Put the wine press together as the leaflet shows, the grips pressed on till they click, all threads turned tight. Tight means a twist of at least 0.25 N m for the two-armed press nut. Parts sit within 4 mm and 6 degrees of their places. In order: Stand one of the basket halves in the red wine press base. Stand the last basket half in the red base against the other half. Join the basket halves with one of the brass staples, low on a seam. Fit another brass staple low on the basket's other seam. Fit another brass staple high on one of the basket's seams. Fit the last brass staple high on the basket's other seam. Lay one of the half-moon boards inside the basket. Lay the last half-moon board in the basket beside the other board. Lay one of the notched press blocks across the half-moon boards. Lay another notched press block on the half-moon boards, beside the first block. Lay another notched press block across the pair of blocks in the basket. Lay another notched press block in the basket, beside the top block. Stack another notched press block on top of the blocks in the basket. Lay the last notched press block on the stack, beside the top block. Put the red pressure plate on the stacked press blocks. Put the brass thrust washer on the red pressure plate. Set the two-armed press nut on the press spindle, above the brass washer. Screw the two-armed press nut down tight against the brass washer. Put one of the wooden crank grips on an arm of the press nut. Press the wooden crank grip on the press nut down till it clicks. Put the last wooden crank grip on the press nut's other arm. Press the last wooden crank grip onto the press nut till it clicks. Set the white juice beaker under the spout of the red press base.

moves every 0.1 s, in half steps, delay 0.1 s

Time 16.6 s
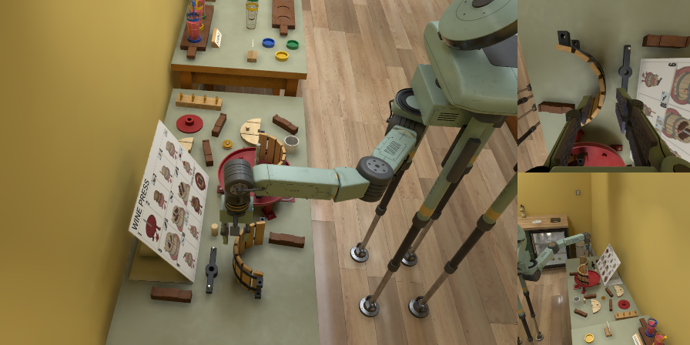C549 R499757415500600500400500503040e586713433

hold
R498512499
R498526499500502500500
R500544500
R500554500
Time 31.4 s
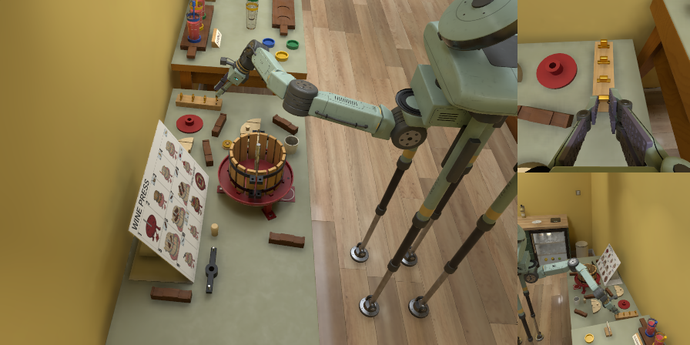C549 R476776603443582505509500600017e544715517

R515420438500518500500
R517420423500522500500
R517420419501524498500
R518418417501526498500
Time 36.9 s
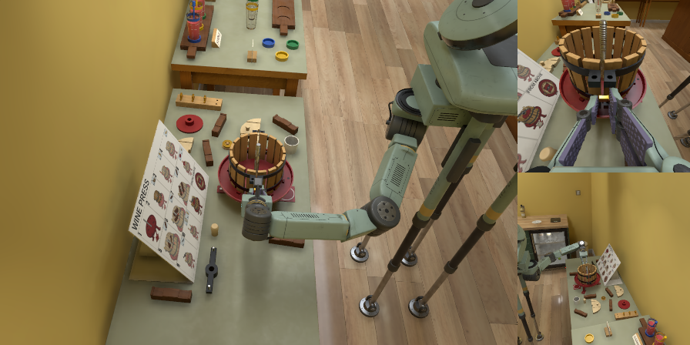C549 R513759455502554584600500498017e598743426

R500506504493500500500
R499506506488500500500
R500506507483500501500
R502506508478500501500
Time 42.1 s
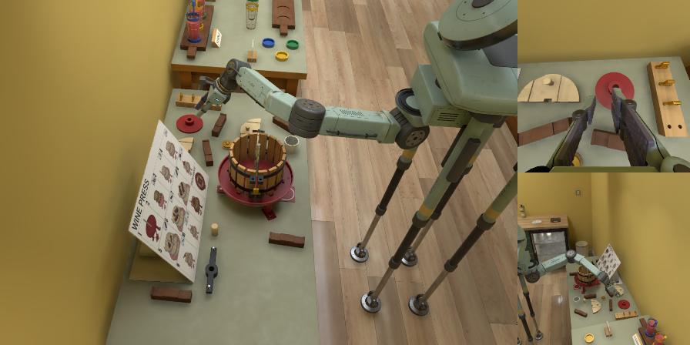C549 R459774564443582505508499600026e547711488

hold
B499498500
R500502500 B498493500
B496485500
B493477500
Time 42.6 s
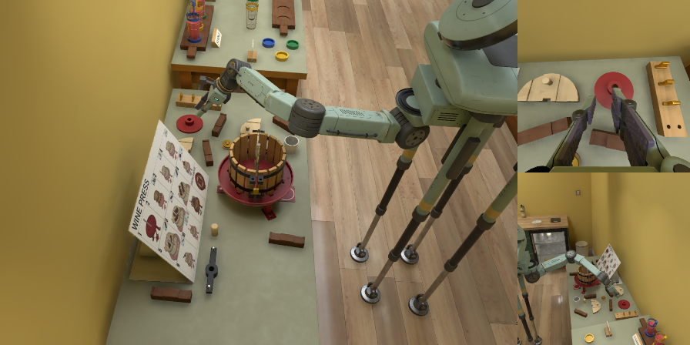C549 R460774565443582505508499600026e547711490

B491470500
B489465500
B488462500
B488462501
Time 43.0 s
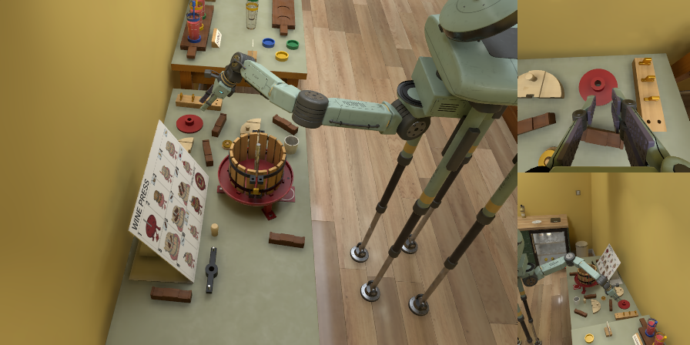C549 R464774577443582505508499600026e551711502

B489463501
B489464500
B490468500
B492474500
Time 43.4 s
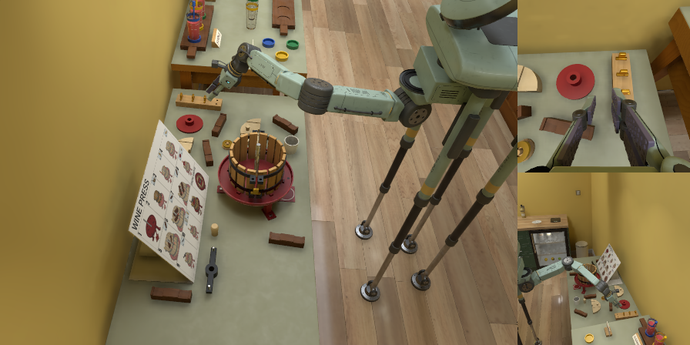C549 R469774593443582505508500600026e556711517

B494481500
B496488500
hold
hold
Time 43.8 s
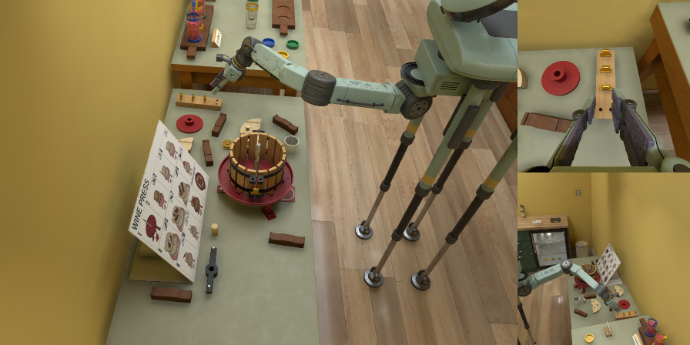C549 R472774602443582505508500600026e559711526

hold
hold
hold
R500502507500500500510
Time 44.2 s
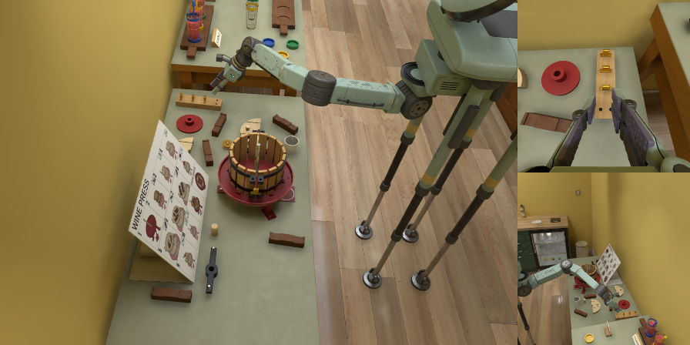C549 R472774602443582505508500600026e559711526

R500502512
R501502510500502500500
hold
hold
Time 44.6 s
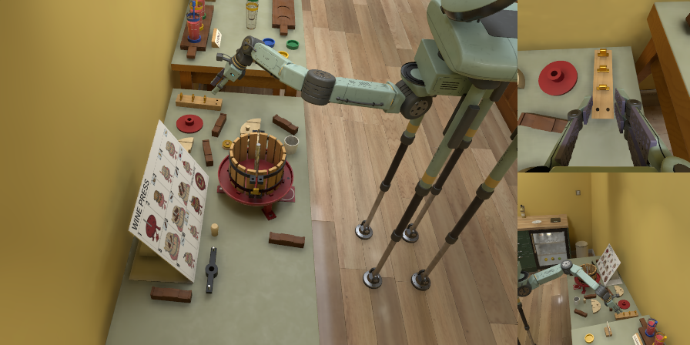C549 R472774604443582505509500600036e559712528

hold
hold
R493510500
R486520500497500501500
R476532501
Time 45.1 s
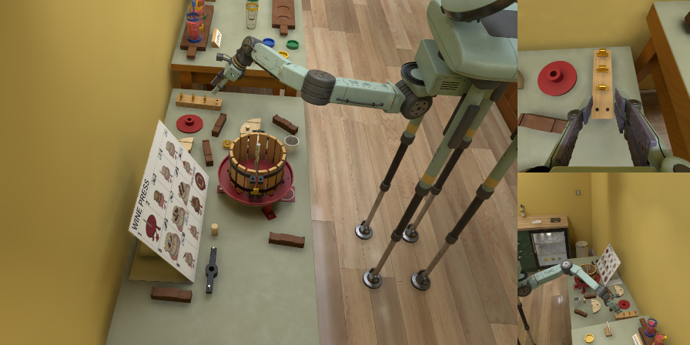C549 R471775604443582506509499600036e559712528

R471538501
R471540501
R476534501
R483526501
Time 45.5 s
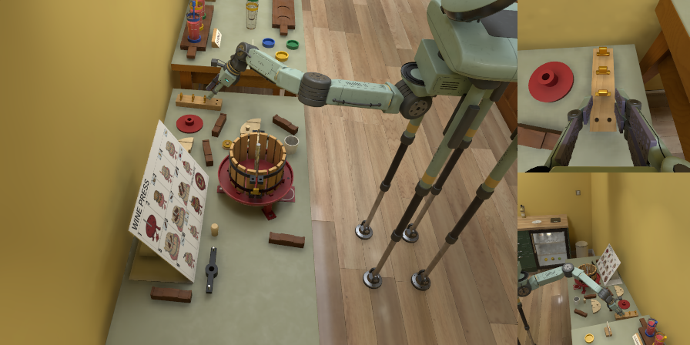C549 R466782604443582504509501600036e557718532

R490518501
R494508499
R497502501
hold
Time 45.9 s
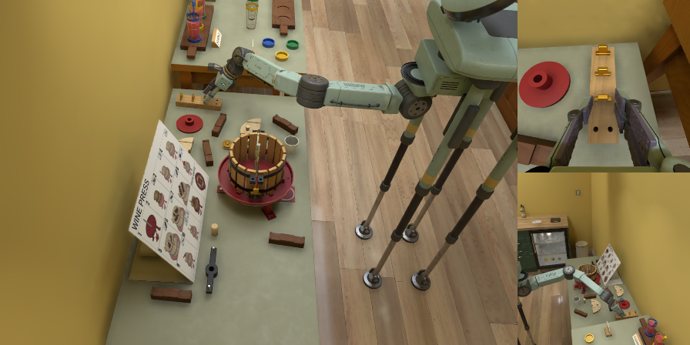C549 R463787604443582505509501600036e556721534

R500500500500498500464
hold
hold
hold
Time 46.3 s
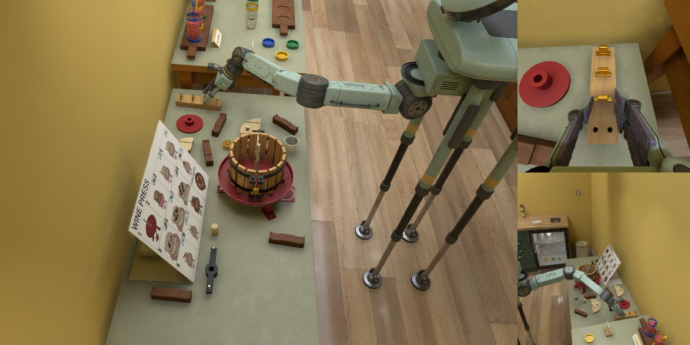C549 R463787604443582504508501600033e556721534

hold
hold
hold
hold
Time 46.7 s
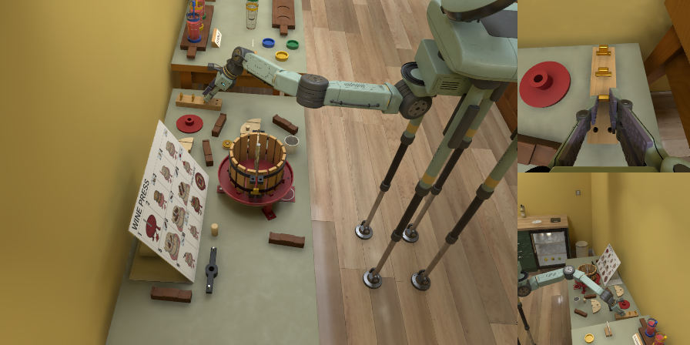C549 R463787604443582504508501600018e556721534

hold
hold
R500492500
R500482500500502500500
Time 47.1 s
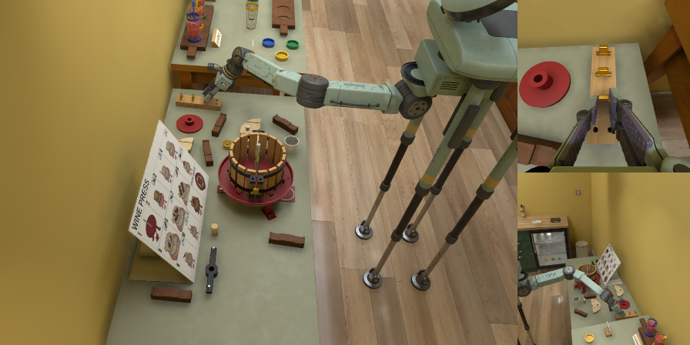C549 R463787604443582504508501600017e556721534

R502472501502502501500
R503464499
R506450494500496500500
R513438482500488500500
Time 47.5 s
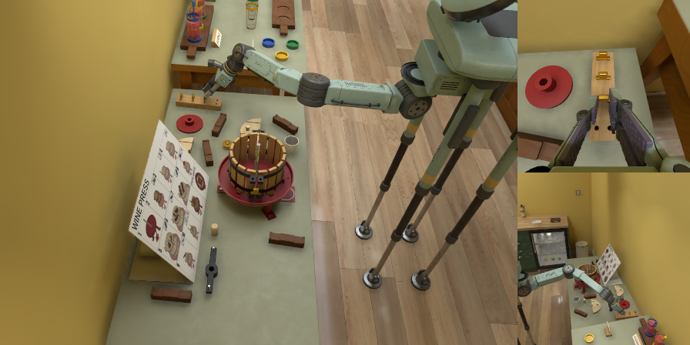C549 R463781604443582505509500600017e557718533

R533444454500468500500
R552462424500450500500
R563470405500440500500
R568474401499436497500
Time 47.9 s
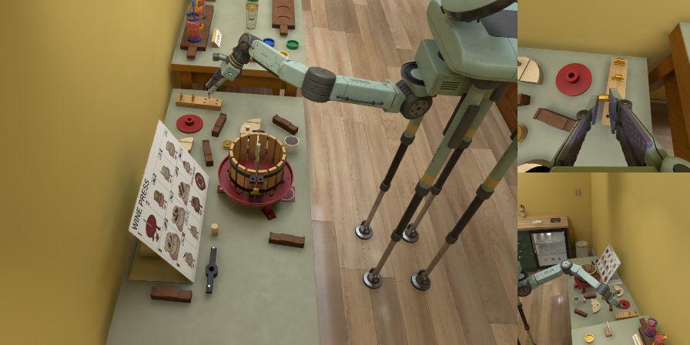C549 R470770595442581493487500599017e560709528

R571474400499432497500e517476466
R570474402499432497500e515488465
R571474400499432497500e518482467
R571472400498434499500e520478468
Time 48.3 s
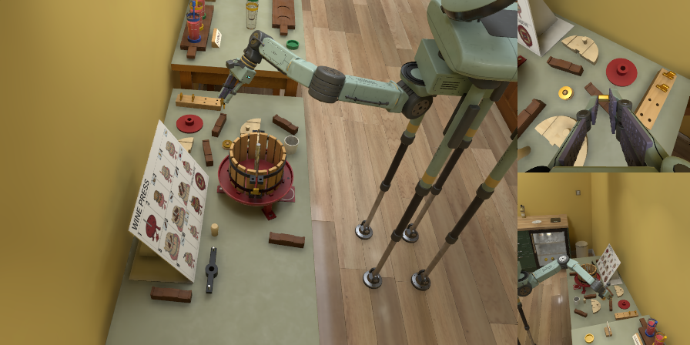C549 R485764574452582468443499582017e564702519

R572472403498434499500e523478467
R572474403499432497500
R573474402499432497500
R571474405498434499500
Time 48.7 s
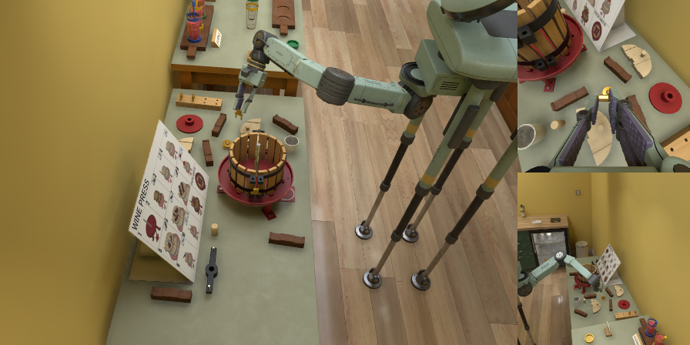C549 R500758553473582449411499546017e569698511

R562480416493442500500e526476474
R547490432486456500500e517476492
R527504453474474500500
R509516470462490500500
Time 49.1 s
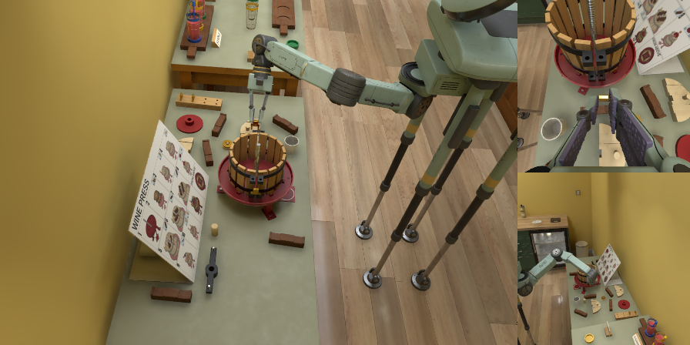C549 R513754535495579439400499507017e575693505

R499522483460498501500
R498520485462500500500
R500514481474500500500
R500508477488500500500
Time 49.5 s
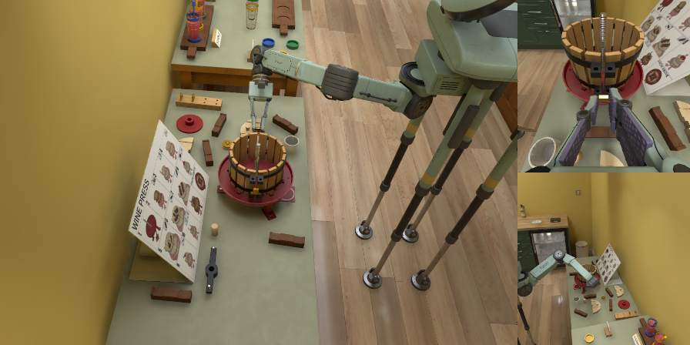C549 R514758530498559419400500503017e570694512

R499504478
R501502484
hold
R499500497
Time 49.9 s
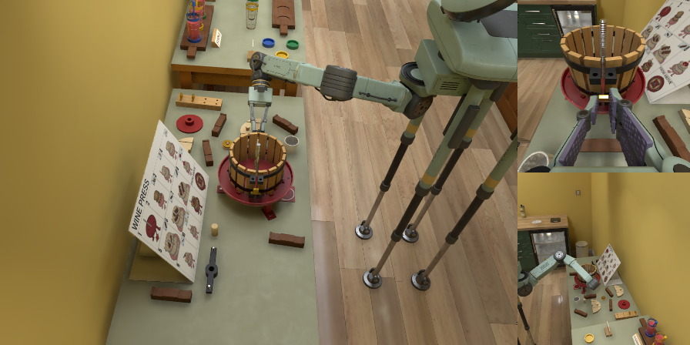C549 R514759525498555417400500502017e570694512

hold
hold
hold
R500500500497500501500
R499500497
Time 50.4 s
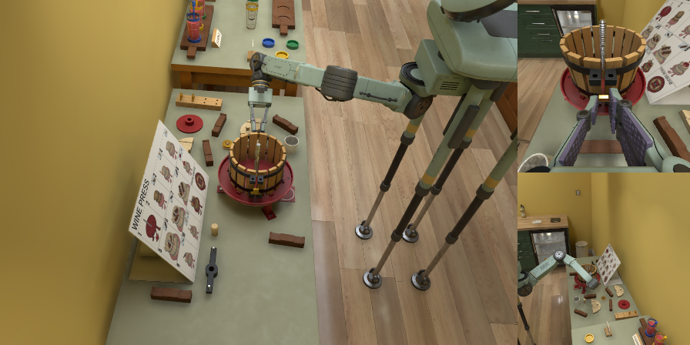C549 R514759525498555416400500502017e570694511

R500502496
R499502494500498500500
R499502494
R499502494
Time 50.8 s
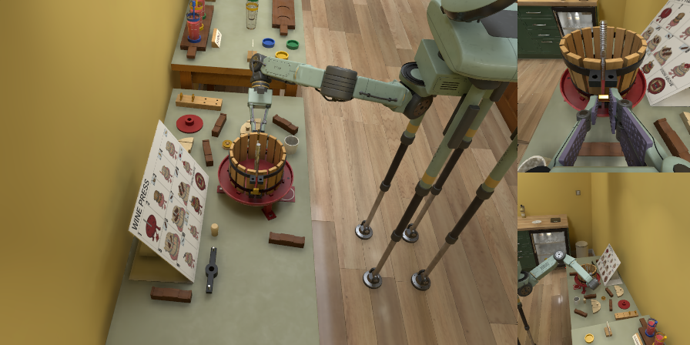C549 R514759524499554416400500502017e570695511

R501504494503500499500
R500508496507500500500
R499508494512500500500
R500504493516500501500
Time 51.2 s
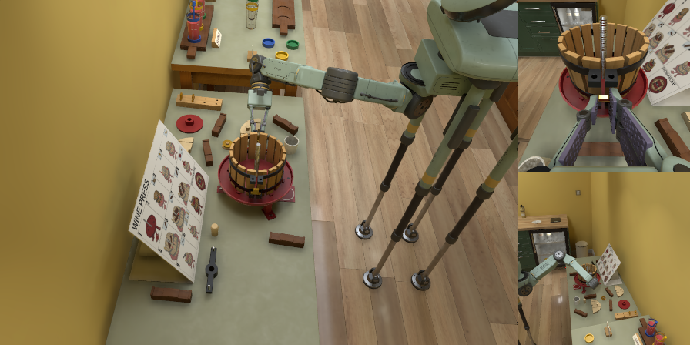C549 R514760523499557418400500501017e571695510

R501504491521500501500
R501504491523500500500
R499504490522500499500
R500504493519500500500
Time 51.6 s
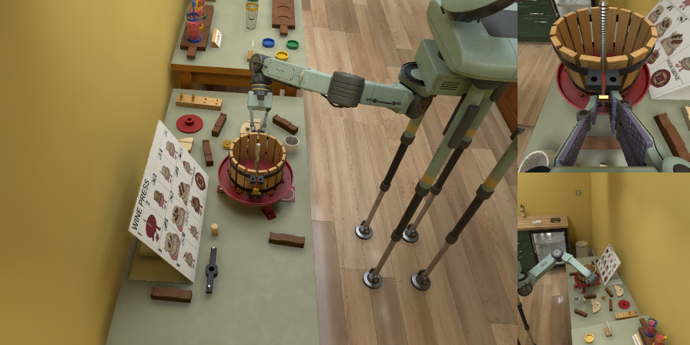C549 R514761521499569428400500502017e574694504

R499504494512500500500
hold
hold
hold
R500500500
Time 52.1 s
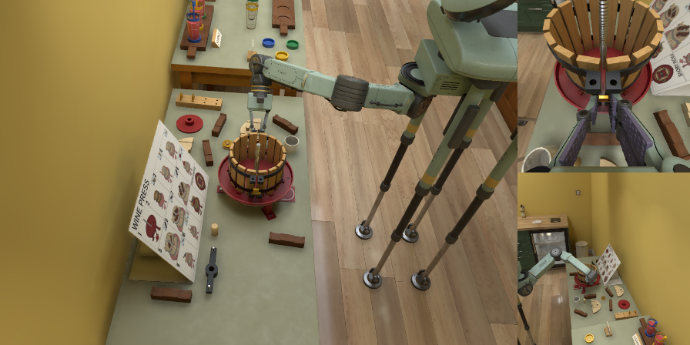C549 R514762520499574433400500502017e577694500

hold
R501502498
hold
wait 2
R499500497500500500510
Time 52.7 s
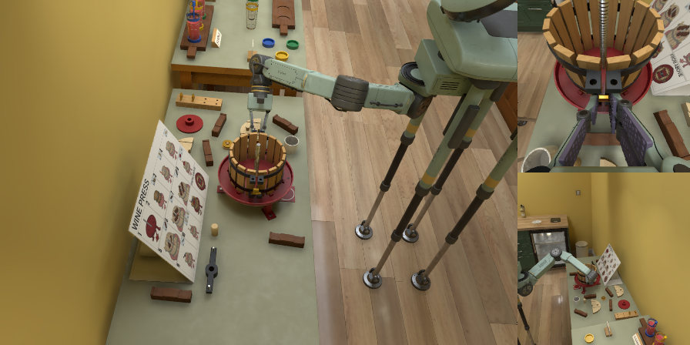C549 R514762520499574433400500502017e577695500

R499500497500500500509
R500500500
hold
R501496506
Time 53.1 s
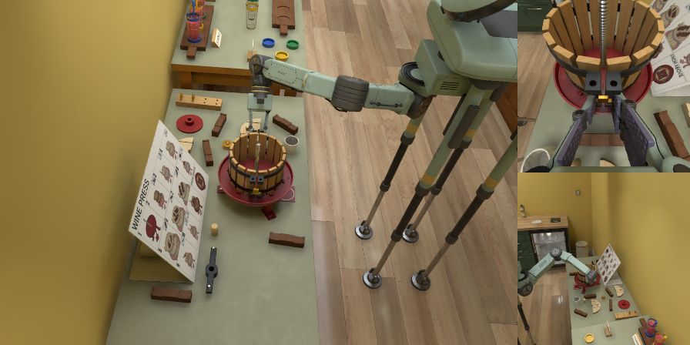C549 R514762520499574433400500502026e577695500

R500486512
R499474525
R499460539
R492464554504512498500
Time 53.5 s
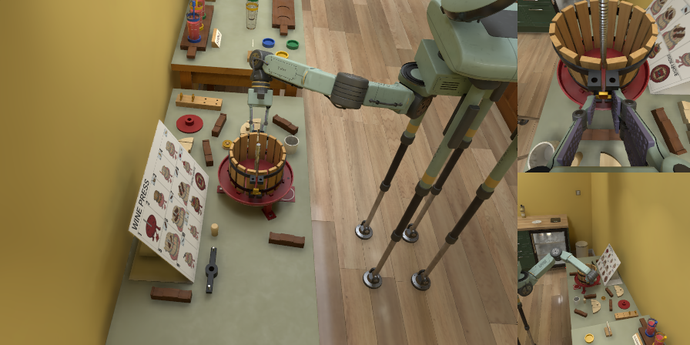C549 R514758524499574433400500502026e576693501

R483484565513532494500
R476508570520550491500
R471520574522560490500
R467526576523562489500
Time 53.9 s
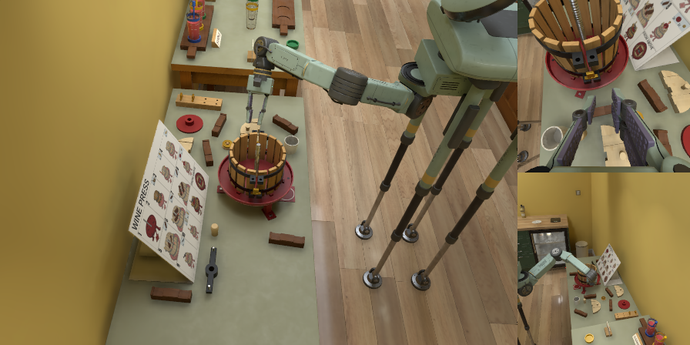C549 R510756538485581443404503529026e575692504

R466528578522564488500
R468528579521566485500
R468526579520566482500
R469526577519564481500
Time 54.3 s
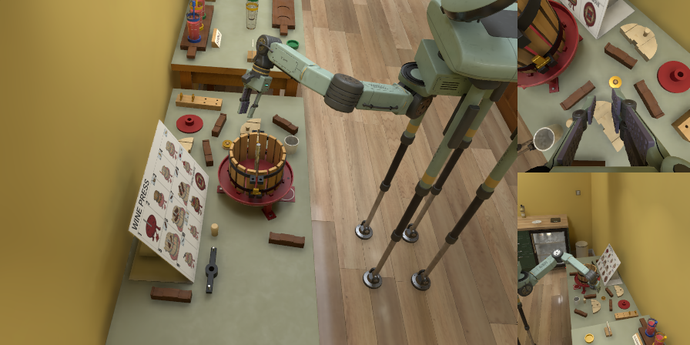C549 R503762555473591467429505570026e573697503

R469526577514564481500
R469528580514566478500
R470526578512564477500
R473524570509560477500
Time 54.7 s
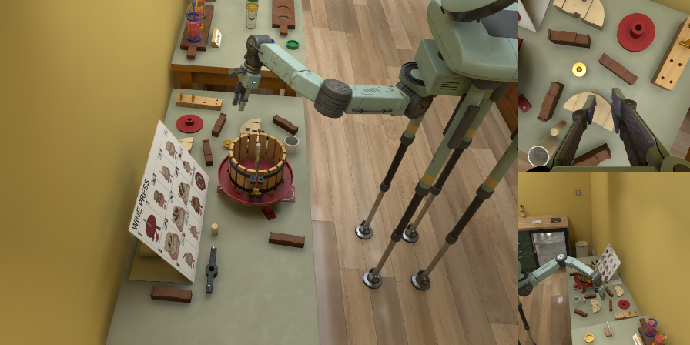C549 R496767572478597489470504595026e568706507

R478520559507552481500
R482516548507540485500
R489512533504528490500
R495506516500516496500
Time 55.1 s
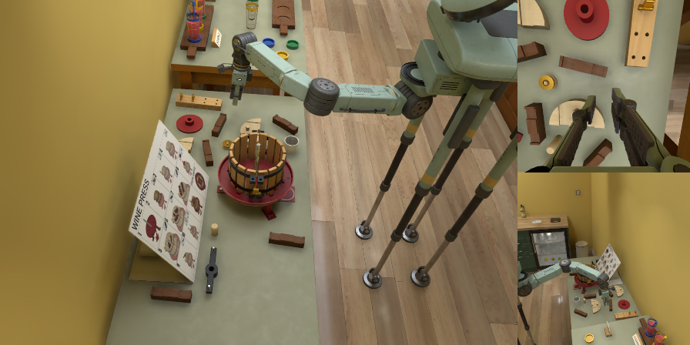C549 R492771584490600500504501600026e561714518

R499502506
hold
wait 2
B503499500
B513495500
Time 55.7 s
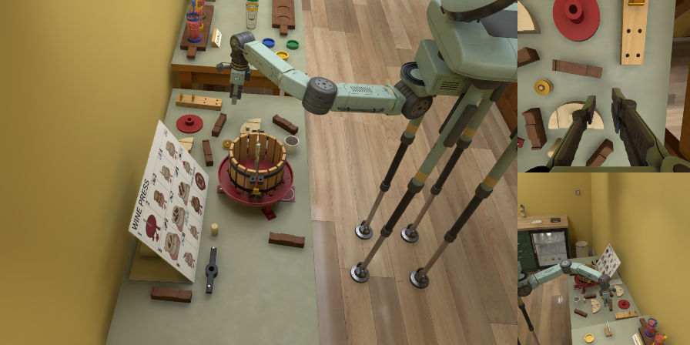C549 R491772585491600500509501600026e560715521

B526488500
B539482500
B549478501
B553476501
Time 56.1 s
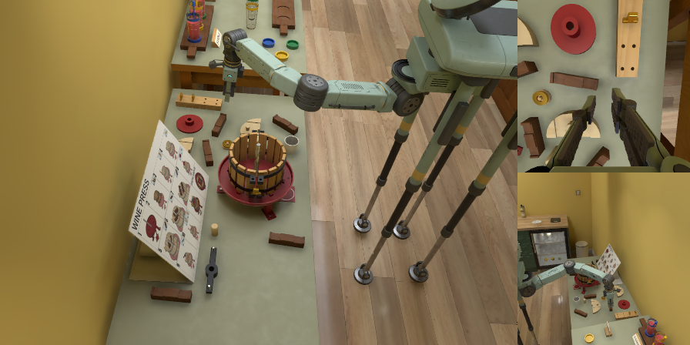C549 R482771590491600500509501600026e550715525

B553476500
B549478500
B543481500
B532485501
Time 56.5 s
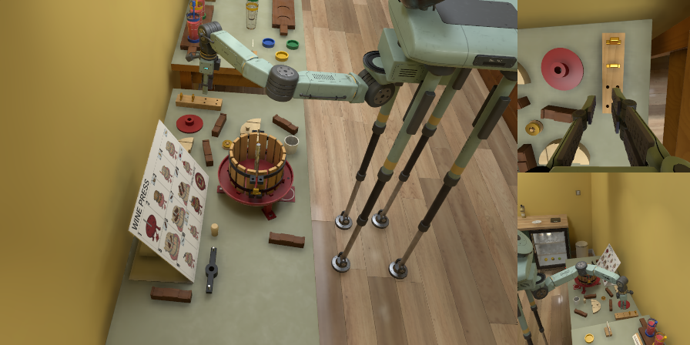C549 R459772600491600500509501600026e528715536

B518492500
R504494498502500501500
hold
hold
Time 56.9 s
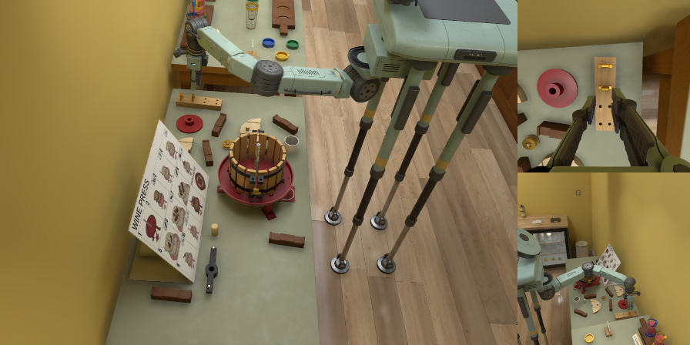C549 R450772604491600500509501600026e518715540

R499502502
hold
hold
hold
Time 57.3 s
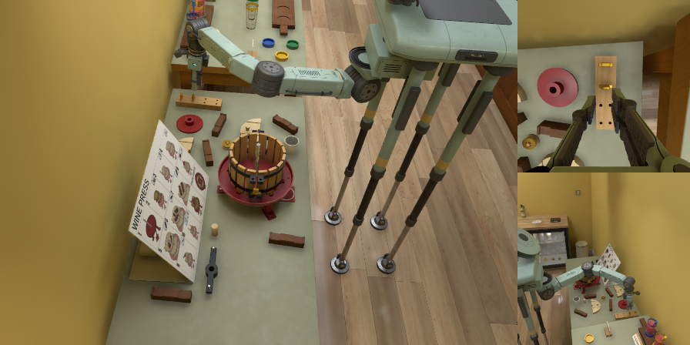C549 R450772604491600500509500600026e519715539

R501498506500500500510
R504496509
hold
R501498503
hold
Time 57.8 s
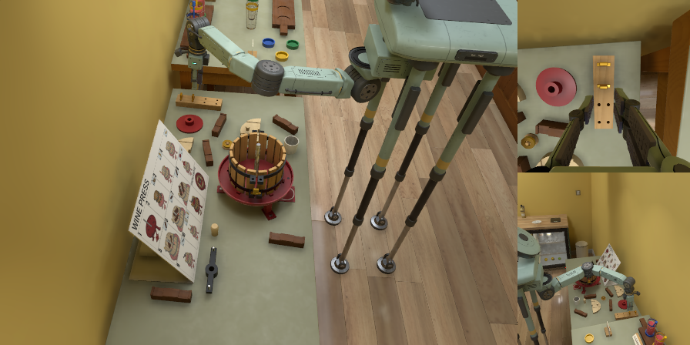C549 R450771605491600500509500600036e519714540

hold
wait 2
R500512500
R498526499501500498500
R497542501
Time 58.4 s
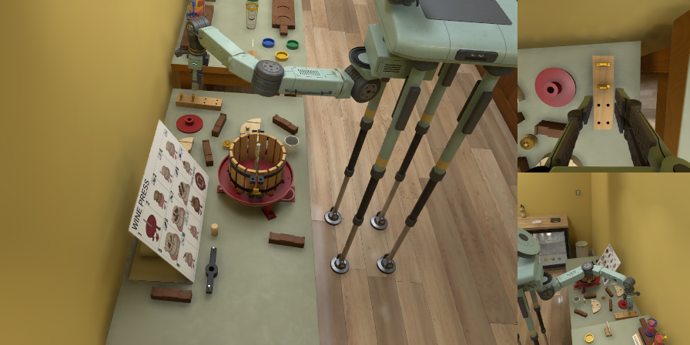C549 R450773605491600500509500600036e519715540

R497550501503498499500
R497548501
R497540501500500500500
R497528501
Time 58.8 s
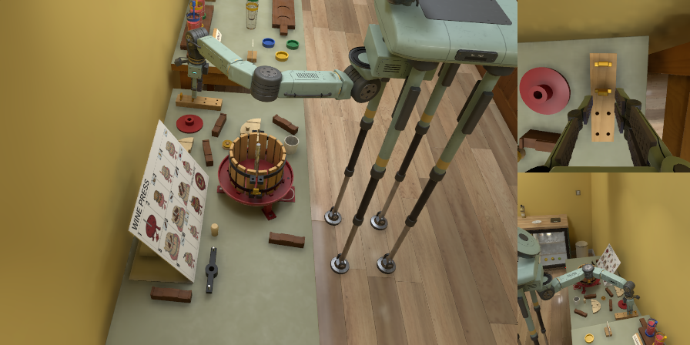C549 R450783605492600502508499600036e518720540

R498522499
hold
R500502500
R499498502500500500464
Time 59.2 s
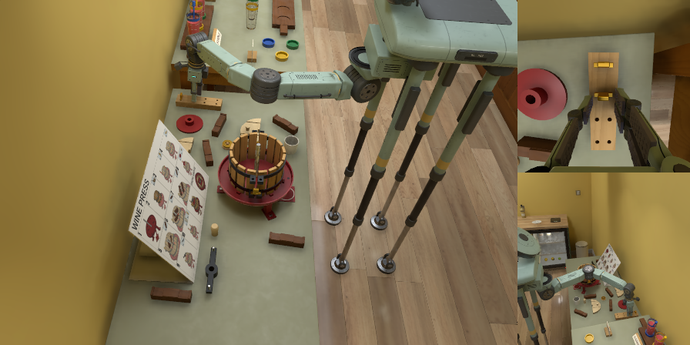C549 R449786605492600501508499600036e518722540

hold
hold
hold
hold
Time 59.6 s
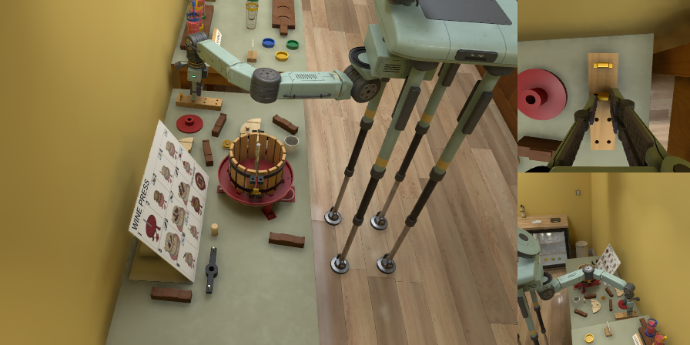C549 R449786605492600501508499600018e518722540

hold
hold
hold
hold
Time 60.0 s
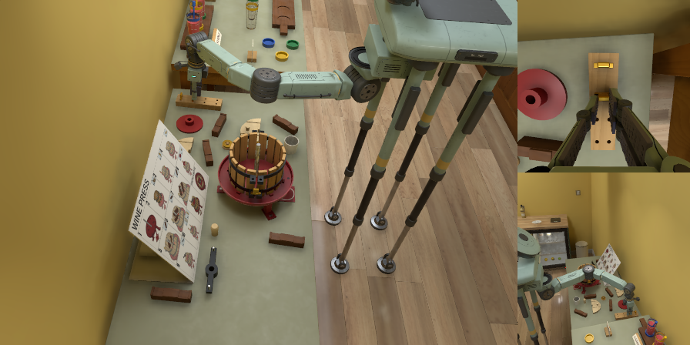C549 R449786605492600501508499600017e518722540

hold
hold
hold
R502500501
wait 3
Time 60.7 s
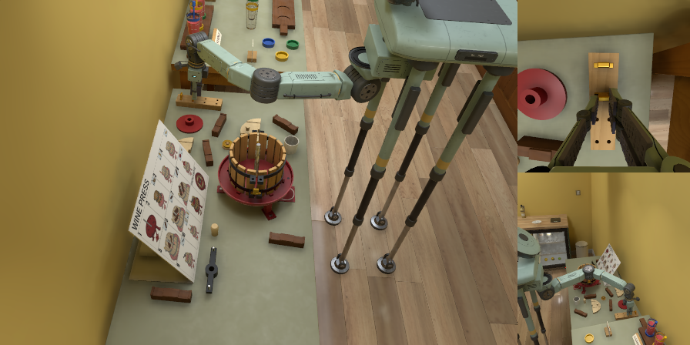C549 R449786606492600501508499600017e518722540

R500492500
R500484500
R500474500499500502500
R501466498
R501452494
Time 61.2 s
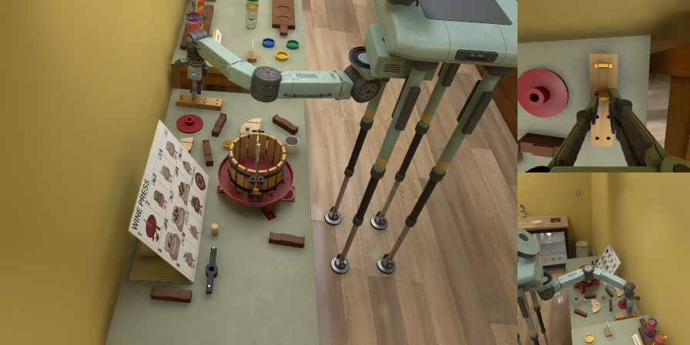C549 R449783606491600501508500600017e518720540

R504438486500504500500
R517440461500512500500
R530448432500520500500
R538454413501526498500
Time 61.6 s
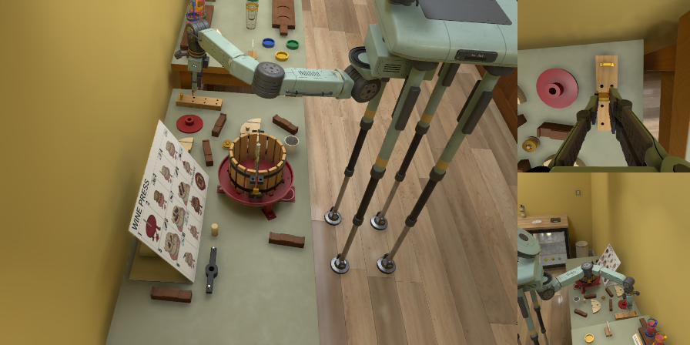C549 R451771602491600501513500599017e520714536

R542456406499528497500
R543458404498530499500
R542456401498530499500
R542456401501530498500
